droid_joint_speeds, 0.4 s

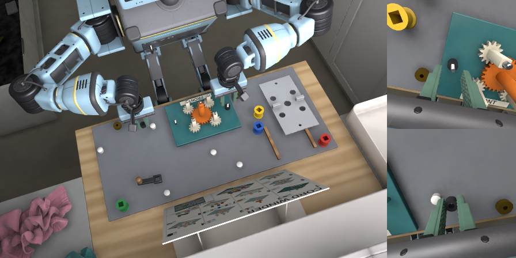R joints 132 54 -89 129 96 -92 76, 420 -215 53, 1 1 -100, -1 -100 -1, 19. L joints 141 31 -96 117 -79 85 -95, 442 95 70, 0 0 -100, 1 -100 0, 33. Torso joints 247. Base. Camera 1017 -133 1062, -45 7 -89, 30 95 -8

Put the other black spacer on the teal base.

[0.16, -0.67, 0.03, -0.36, 0.17, -0.02, 0.32, 1.00, 0.18, 0.30, -0.11, -0.01, 0.10, 0.02, 0.92, 0.70, -0.001, 0.000, 0.000, 0.000]
